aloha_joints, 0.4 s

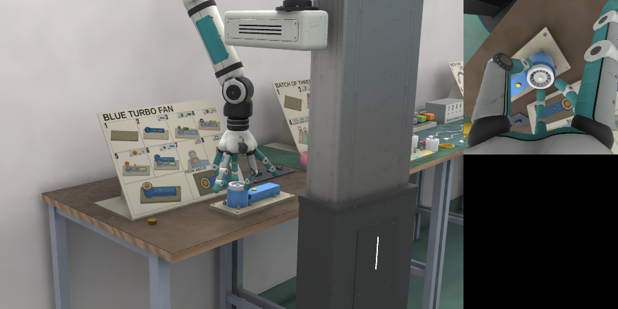R joints -34 72 134 0 -26 28, 232 116 77, 0 0 -100, 99 11 0, 54, tips 0 -35 146, 110 -36 132, 21 29 147, -20 29 146, -112 -36 130. Torso joints 969. Base. Camera -951 1024 518, 78 -58 -24, -60 -80 1
[-0.588, 1.253, 2.339, -0.008, -0.449, 0.481, 0.34, 0.000, -0.035, 0.146, 0.110, -0.036, 0.132, 0.021, 0.029, 0.147, -0.020, 0.029, 0.146, -0.112, -0.036, 0.130, 0.969, 0.000, 0.000, 0.000]

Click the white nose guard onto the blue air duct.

[-0.593, 1.216, 2.370, 0.012, -0.444, 0.468, 0.25, 0.000, -0.027, 0.146, 0.113, -0.037, 0.129, 0.016, 0.022, 0.147, -0.016, 0.022, 0.146, -0.112, -0.036, 0.130, 0.969, 0.000, 0.000, 0.000]
